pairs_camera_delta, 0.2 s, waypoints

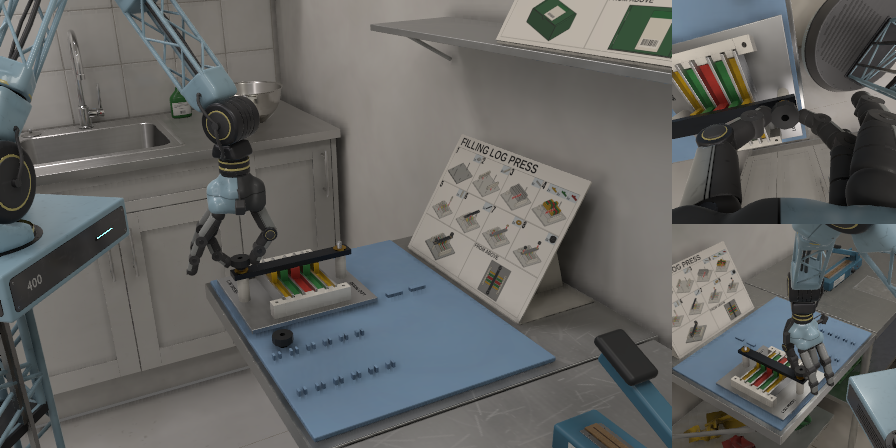R -192 64 1381, 1 93 38, -99 7 -15, 31, tips 0 -27 175, 30 96 176, 0 28 177, -30 94 176. Camera 1489, -4 -93 -37

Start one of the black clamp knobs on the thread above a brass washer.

position x=+1 y=-1 z=+0 rotation rx=+0.1 ry=+2.5 rz=+1.0 grip=-13 index index_x=+0 index_y=+0 index_z=+0 middle middle_x=+0 middle_y=-1 middle_z=+0 ring ring_x=+0 ring_y=+1 ring_z=+0
